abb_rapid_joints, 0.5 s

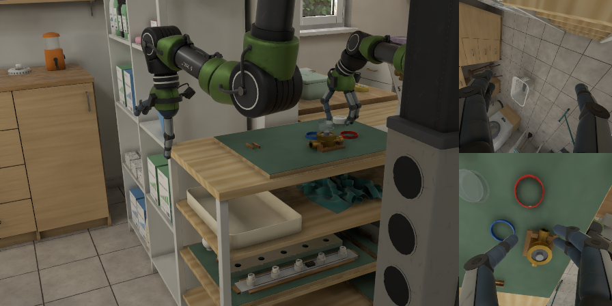R joints 2 13 79 20 -57 149, 614 -205 953, 0 0 -100, -91 -41 0, 56, tips 0 -37 145, 12 37 146, -12 36 146. L joints 21 3 102 -1 -110 -2, 515 386 1010, 53 19 -83, -78 -26 -56, 126, tips 0 75 145, 12 -74 147, -12 -74 147. Torso joints 814. Base. Camera -649 565 1360, 90 -29 -34, -32 -95 -3
T_ROB_R: MoveAbsJ [1.7,13.4,79.1,19.7,-56.9,148.7], vmax, fine, tool0;
T_ROB_R: g_MoveTo 56.3;
T_ROB_R: Set_thumb [0.0,-37.0,145.5];
T_ROB_R: Set_index [11.5,36.5,146.4];
T_ROB_R: Set_middle [-11.5,36.3,146.3];
T_ROB_L: MoveAbsJ [20.6,2.5,102.5,-1.1,-110.5,-2.2], vmax, fine, tool0;
T_ROB_L: g_MoveTo 126.1;
T_ROB_L: Set_thumb [0.0,75.2,145.4];
T_ROB_L: Set_index [11.5,-74.1,146.5];
T_ROB_L: Set_middle [-11.5,-74.1,146.5];
Set_torso [814.4];
Set_base [0.0,0.0,0.0];

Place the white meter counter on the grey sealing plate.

T_ROB_R: MoveAbsJ [10.2,20.8,68.1,25.4,-56.7,138.3], vmax, fine, tool0;
T_ROB_R: g_MoveTo 57.3;
T_ROB_R: Set_thumb [0.0,-37.3,145.4];
T_ROB_R: Set_index [11.5,37.2,146.4];
T_ROB_R: Set_middle [-11.5,36.9,146.3];
T_ROB_L: MoveAbsJ [20.6,2.5,102.6,-1.1,-110.5,-2.2], vmax, fine, tool0;
